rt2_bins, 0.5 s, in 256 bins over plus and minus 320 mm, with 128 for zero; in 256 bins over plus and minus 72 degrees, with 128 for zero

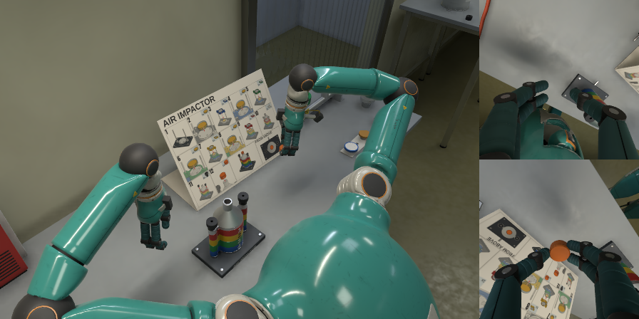R 366 -286 176, 9 8 -99, -73 68 -1, 24, tips 0 -22 145, 12 20 146, -12 19 147. L 373 173 206, 0 -7 -100, 52 -85 6, 33, tips 0 25 145, 12 -24 147, -12 -25 147. Base. Camera -139 473 957, 49 -54 -68, -74 -67 0

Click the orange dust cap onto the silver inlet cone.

0 123 184 142 128 128 166 237 128 128 128 128 128 128 128 128 128 132 143 124 133 130 128 189 128 128 128 128 128 128 128 128 128 128 128 128
